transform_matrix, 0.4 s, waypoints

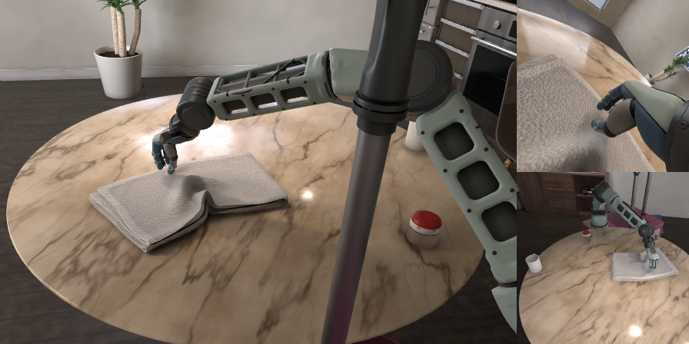R 386 760 803, 0 0 -100, 20 98 0, 23, tips 13 26 103, 17 57 105, 4 66 105, -10 61 102, -23 63 92. Camera -310 122 1337, 75 43 -50, 52 -85 5
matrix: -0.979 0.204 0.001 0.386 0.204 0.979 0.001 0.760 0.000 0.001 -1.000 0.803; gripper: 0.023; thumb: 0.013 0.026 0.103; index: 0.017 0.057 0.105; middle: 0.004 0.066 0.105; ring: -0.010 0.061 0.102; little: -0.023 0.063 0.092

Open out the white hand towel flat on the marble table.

matrix: -0.992 0.128 -0.001 0.369 0.128 0.992 0.000 0.775 0.001 0.000 -1.000 0.802; gripper: 0.028; thumb: 0.013 0.019 0.104; index: 0.017 0.059 0.106; middle: 0.004 0.060 0.105; ring: -0.010 0.060 0.102; little: -0.023 0.062 0.092
